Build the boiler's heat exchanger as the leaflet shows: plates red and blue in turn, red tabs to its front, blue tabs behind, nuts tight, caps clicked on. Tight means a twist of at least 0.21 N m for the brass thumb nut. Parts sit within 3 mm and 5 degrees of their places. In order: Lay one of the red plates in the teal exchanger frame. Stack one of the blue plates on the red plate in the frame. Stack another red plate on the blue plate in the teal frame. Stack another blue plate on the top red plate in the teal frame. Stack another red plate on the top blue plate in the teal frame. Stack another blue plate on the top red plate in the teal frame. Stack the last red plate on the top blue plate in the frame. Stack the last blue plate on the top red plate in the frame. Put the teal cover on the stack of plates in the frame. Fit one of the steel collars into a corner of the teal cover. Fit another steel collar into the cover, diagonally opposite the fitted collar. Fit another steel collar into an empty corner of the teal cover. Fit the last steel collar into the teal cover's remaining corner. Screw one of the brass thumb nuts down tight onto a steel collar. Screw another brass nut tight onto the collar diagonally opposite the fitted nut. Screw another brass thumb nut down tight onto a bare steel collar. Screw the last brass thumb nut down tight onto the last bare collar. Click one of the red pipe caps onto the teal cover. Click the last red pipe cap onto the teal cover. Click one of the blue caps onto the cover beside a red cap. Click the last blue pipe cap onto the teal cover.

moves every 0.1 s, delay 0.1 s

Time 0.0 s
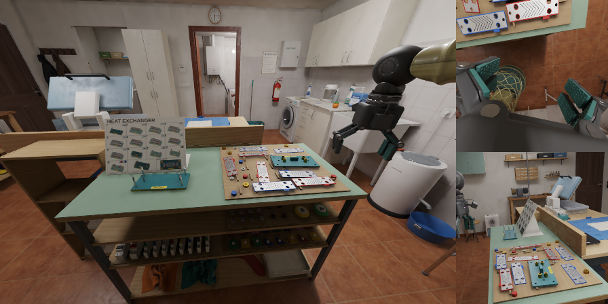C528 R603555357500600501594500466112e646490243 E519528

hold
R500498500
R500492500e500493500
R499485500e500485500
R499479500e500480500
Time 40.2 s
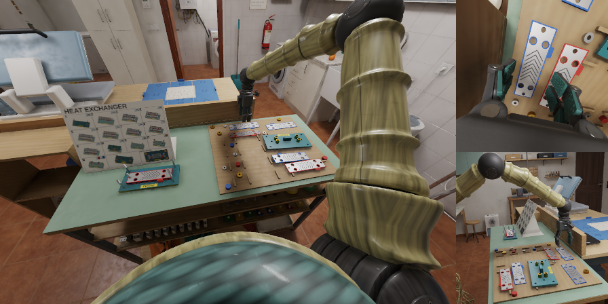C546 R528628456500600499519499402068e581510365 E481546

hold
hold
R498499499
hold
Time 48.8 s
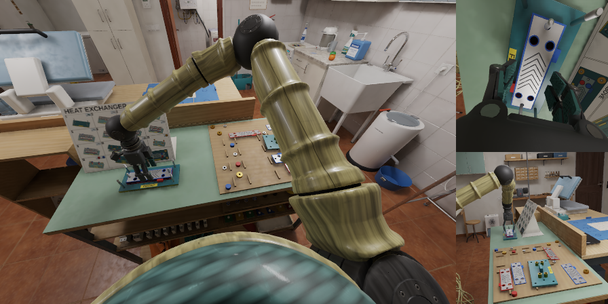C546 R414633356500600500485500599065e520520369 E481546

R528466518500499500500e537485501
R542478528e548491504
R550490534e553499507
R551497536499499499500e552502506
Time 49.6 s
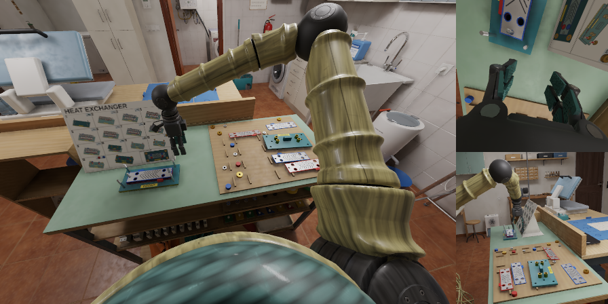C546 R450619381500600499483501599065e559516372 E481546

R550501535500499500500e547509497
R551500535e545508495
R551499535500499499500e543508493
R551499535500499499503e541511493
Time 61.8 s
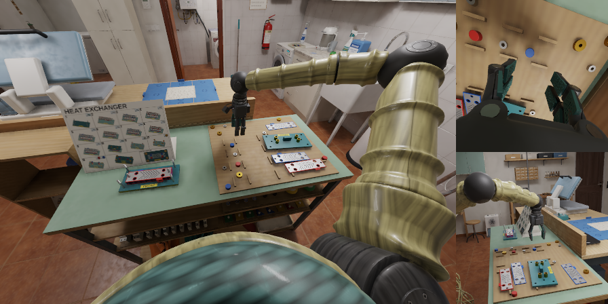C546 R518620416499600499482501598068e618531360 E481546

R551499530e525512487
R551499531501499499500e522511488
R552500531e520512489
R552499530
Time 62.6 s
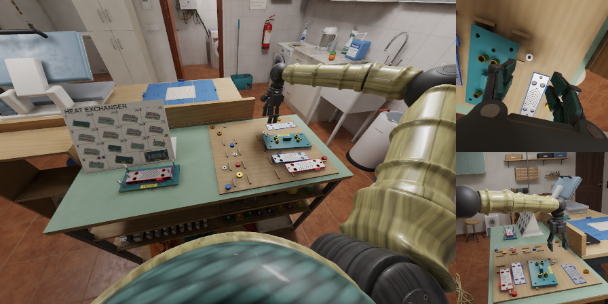C546 R565620443499600499481501598068e637541350 E481546

R548503529
R543509526
R531514519
R517516510500500499500
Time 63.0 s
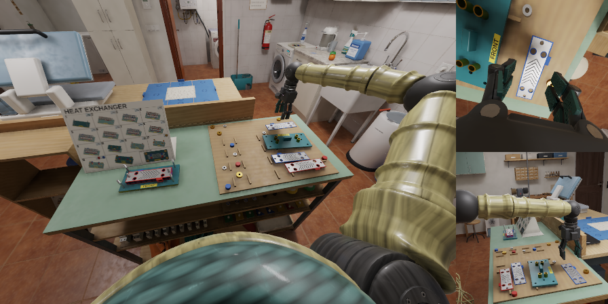C546 R585623455499600499480501598068e639545349 E481546

R506512504
R500505501
R498500500
hold
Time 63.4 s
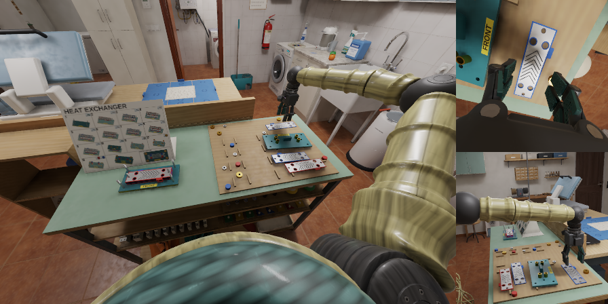C546 R588628457500600499480501598068e639547350 E481546

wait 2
R499499499
R498498499
hold
R499499499
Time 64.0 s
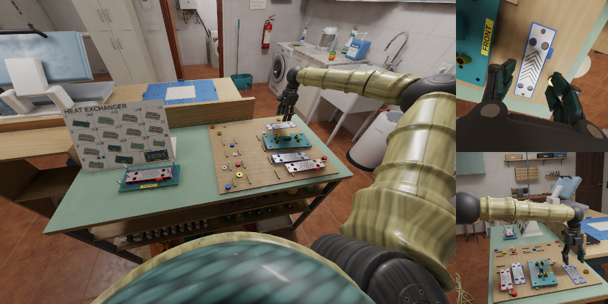C546 R588627457500600499480501598068e639547350 E481546

hold
hold
R499506499501500500500
R500514499
R501522499501501500500e502510501
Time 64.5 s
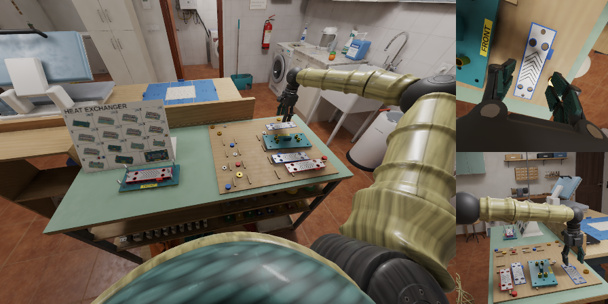C546 R588630456500600500480500598068e639547350 E481546

R500527499e502512501
R500525499501500500500
R499518500
R499511499
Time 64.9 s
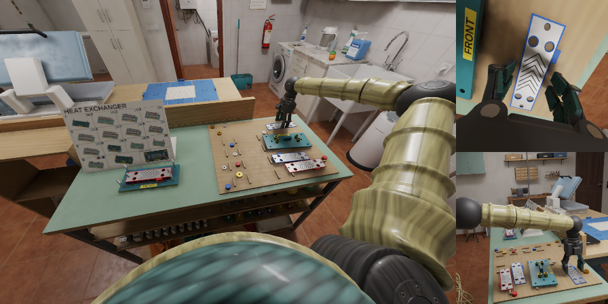C546 R588640456500600501481499598068e639551350 E481546

R499507499
R500504500
R500501500
hold
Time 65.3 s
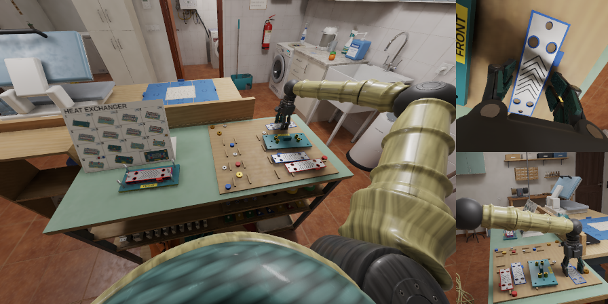C546 R588643456500600501481499598068e639552351 E481546

R500500500500500500478
hold
hold
hold
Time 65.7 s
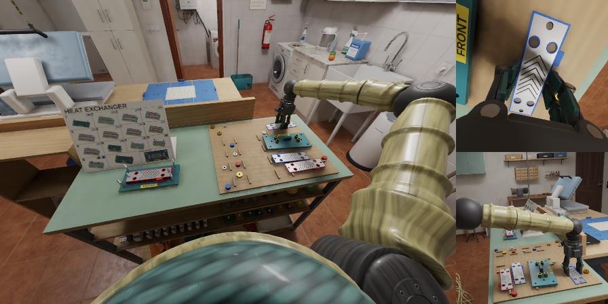C545 R588643457500600501481499598055e639551352 E481546

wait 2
R500493499
R499482499
R498466499
R494454496e503488494
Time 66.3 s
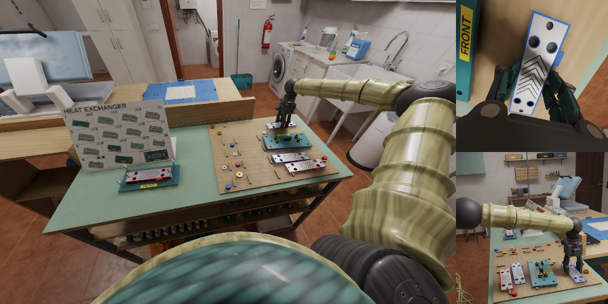C546 R588639456500600501481499598055e639550350 E481546

R480452488e503488494
R466458481
R455471475
R448484471
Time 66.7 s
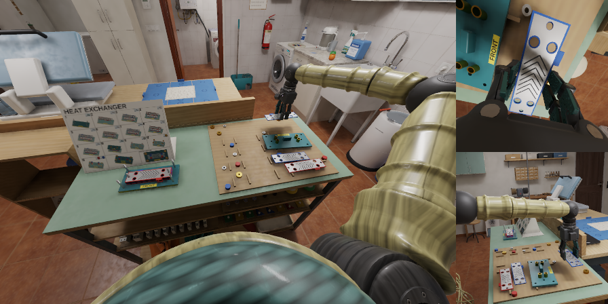C546 R580621452500600501481499598055e640544348 E481546

R445493469e491491505
R446497469499501500500e489492507
R446500469e486491509
R445500469e484490510
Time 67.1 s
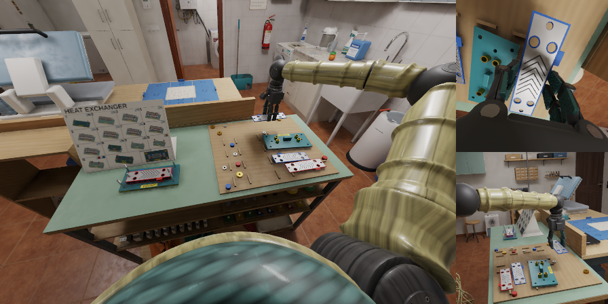C546 R558616439501600501481499598055e637539349 E481546

R445499469e481488511
R445499469e479488512
R445499469e475488514
R445500469e473488514
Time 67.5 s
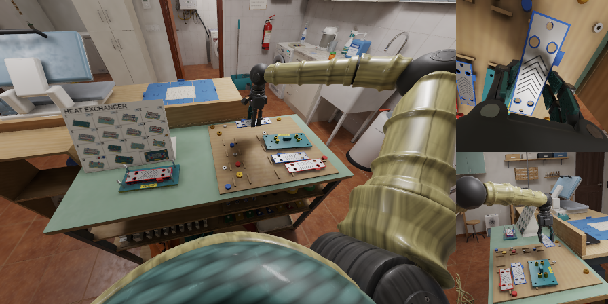C546 R534616426501600501482499598055e628534354 E481546

R445500469e469487515
R445500469500501500500e467487515
R445499469e465487515
R446500469e463488515
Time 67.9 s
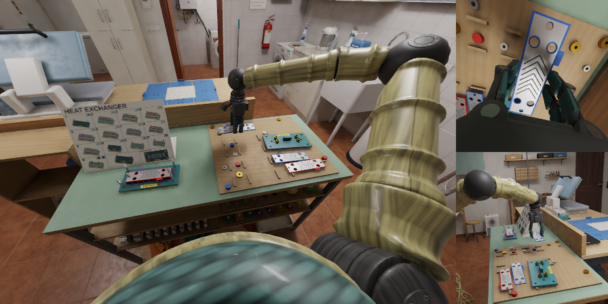C546 R510616412501600501482499598055e615528361 E481546

R446500469e461488514
R446500470e458489513
R445499470e456489512
R445499469499501501500e454490511
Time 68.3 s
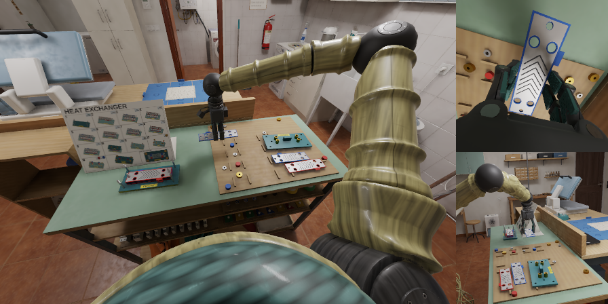C546 R487617399501600501483499598055e597522367 E481546

R446500469e452491509
R446500470e451493508
R446500470e449493506
R445499469e448493504
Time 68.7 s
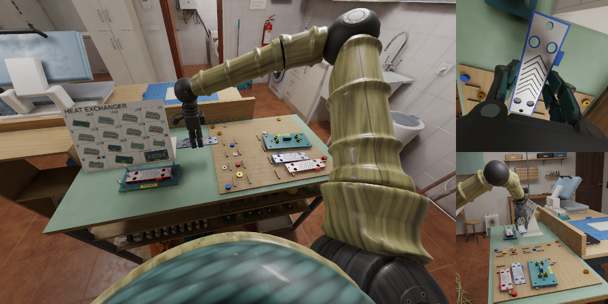C546 R463616386501600500483500599055e575518371 E481546

R445499469e448495502
R446499470e448497500
R447501470e447498498
R447501471500501501500e447499496
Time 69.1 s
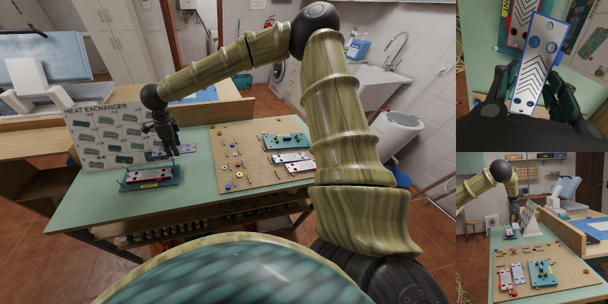C546 R439616372501600500483500599055e552515372 E481546

R451506473e451503496
R459512477e457507496
R474516486e471508498
R488516493e485508501
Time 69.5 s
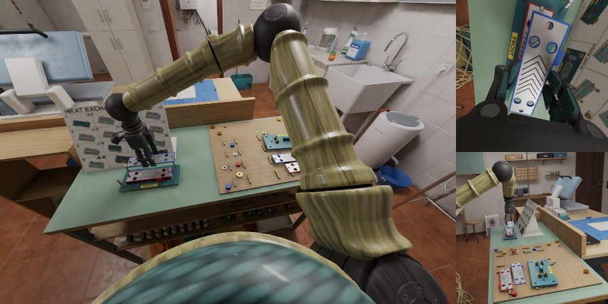C545 R418619360501600500484500599055e530516370 E481546

R497510498
hold
hold
hold
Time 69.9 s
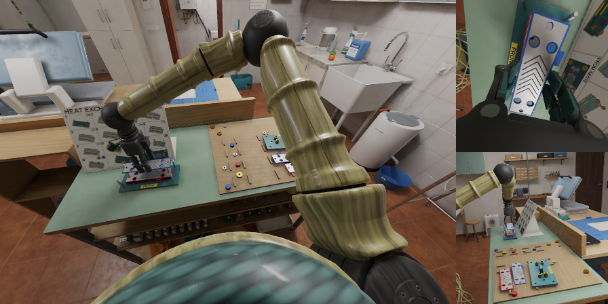C546 R415624358500600500484500599055e526519370 E481546

hold
hold
R500500501
hold
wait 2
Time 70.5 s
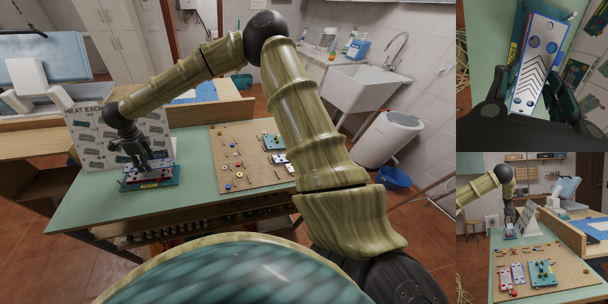C546 R415624359500600500484500599055e526519370 E481546

R497504494
R493508490
R494514492
R498517498
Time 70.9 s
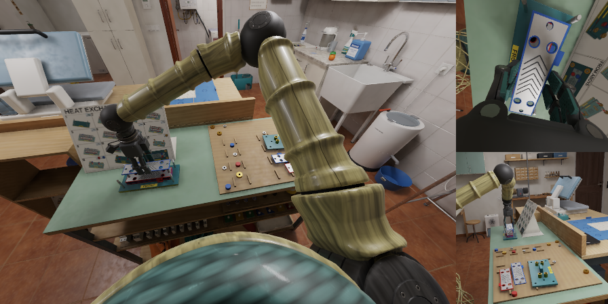C546 R413626356500600500484500599055e523519370 E481546

R501517500e497511504
R500515500
R499514500
R499512500
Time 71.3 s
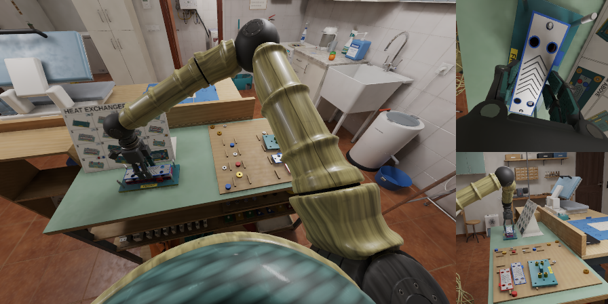C546 R413633356500600499484501599055e521523371 E481546

R500507500
hold
hold
R500500500500500499510
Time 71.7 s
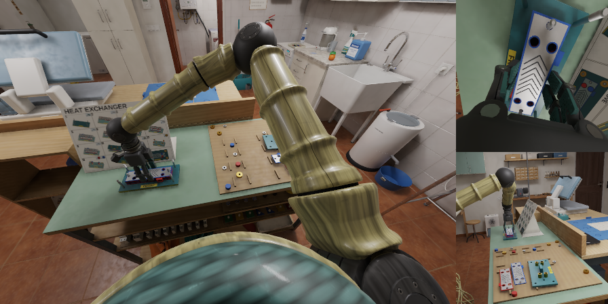C546 R413637356499600500484500599055e520524371 E481546

hold
hold
R500500500
R500499500
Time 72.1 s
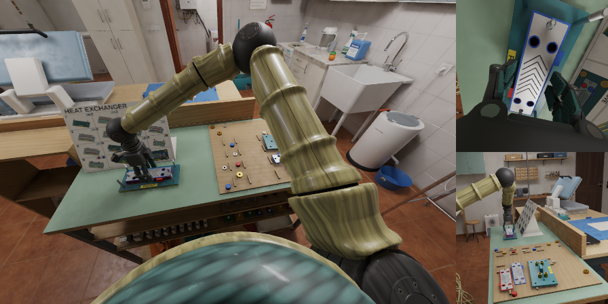C546 R413637356500600500484500599065e520524371 E481546

R500491500
R501481500e508492499
R506468500e515486498
R514461500e523480496
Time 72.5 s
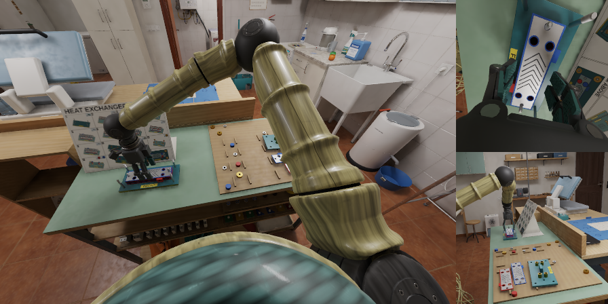C546 R414631356500600500484500599065e521522371 E481546

R532466502e538479498
R549477504e552483501
R558488506e558489502
R561497505499499500503e559494501
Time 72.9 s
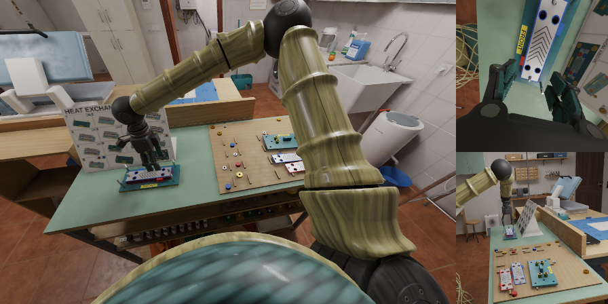C545 R430618357500600500484500599065e537514370 E481546

R561501505e560497499
R561500505e560499497
R562500505e561501494
R562501505e562503491
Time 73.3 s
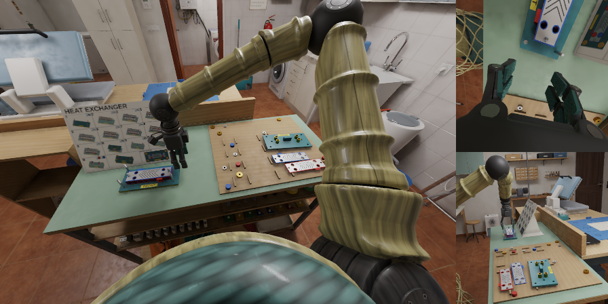C546 R456618360499600500484500599068e564512369 E481546

R561501505500499499500e562507489
R561501505e563508486
R562500505500500499503e563509481
R562501505e564513478
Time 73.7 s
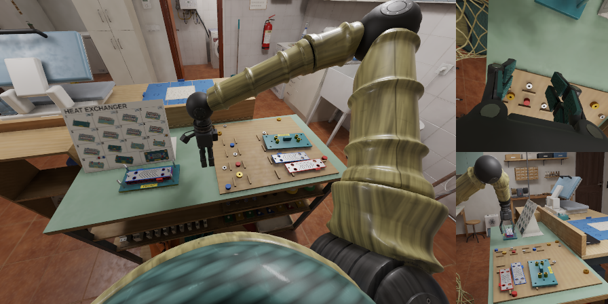C546 R483618362499600500483500599069e592514364 E481546

R561501505e564517476
R561500505e563520472
R561500505500499499500e562525468
R562501504e562530464
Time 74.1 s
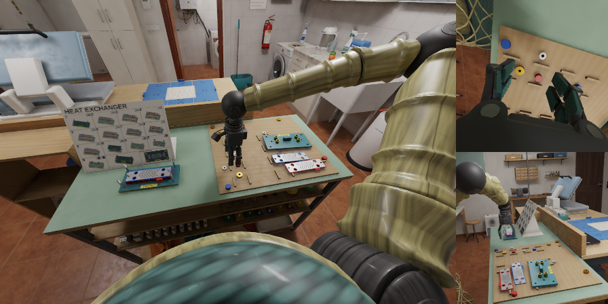C546 R510618365499600500483500598071e622522353 E481546

R562501505499500498503e559534462
R561501505499500498500e556540460
R560500505
R559500505
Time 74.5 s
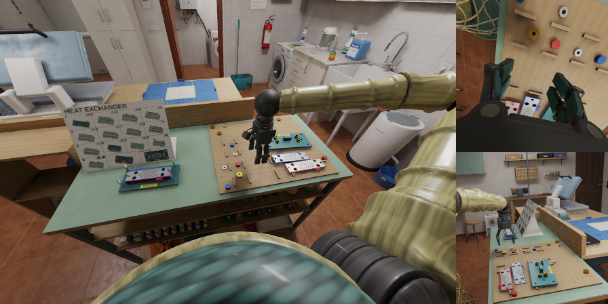C546 R537618367499600499482501598074e649538336 E481546

R558501505500499499500
R558501505
R558501505
R558501505500500498503
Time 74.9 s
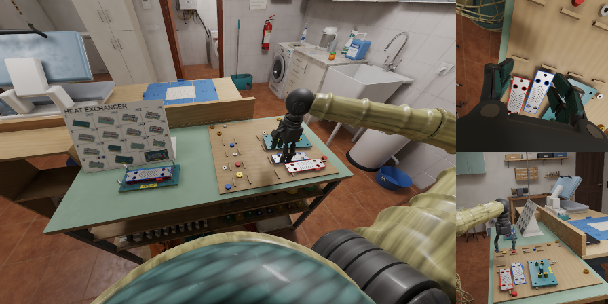C546 R563618369498600499481500598074e668562315 E481546

R559500505
R560501505
R557506505
R550512504
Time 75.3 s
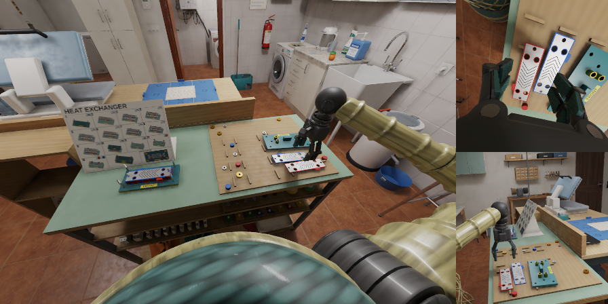C546 R589618372498600500481500598077e676591297 E481546

R534516503e503520476
R518517501e504501484
R506512500500499498500e503495492
R500504500
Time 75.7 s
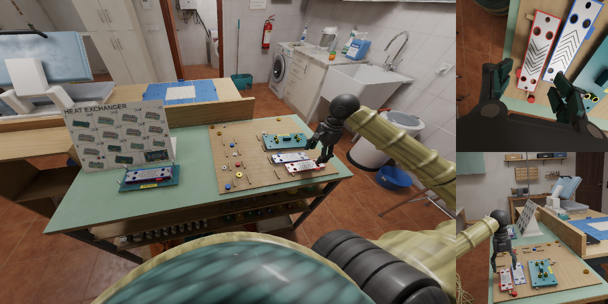C546 R602625372499600499481501598077e677601285 E481546

hold
hold
hold
hold
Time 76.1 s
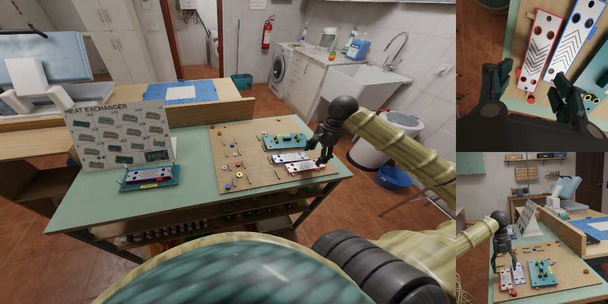C545 R602625373500600499480501598077e678601285 E481546

R503506500
R506513500501501500500
R508521499
R508527499
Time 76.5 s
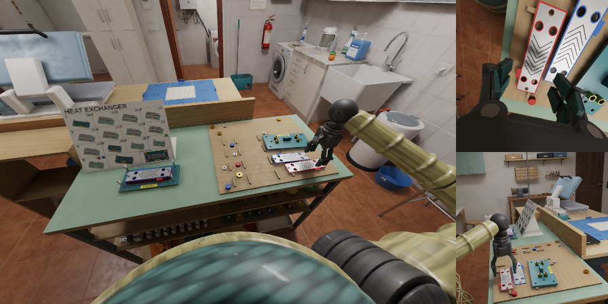C546 R604630373500600500481500598077e678603283 E481546

R505525500
R501518500
R500512499
R499508500501500500500
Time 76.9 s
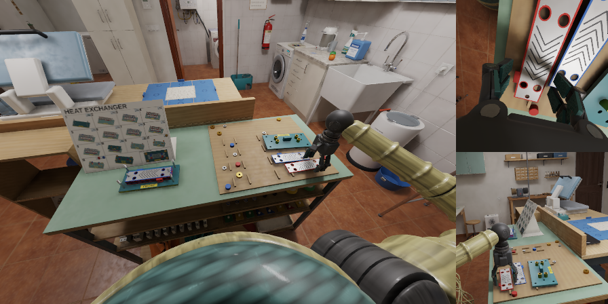C546 R606640373500600500481500598077e678605279 E481546

R499504500
hold
hold
R499499499500500500477
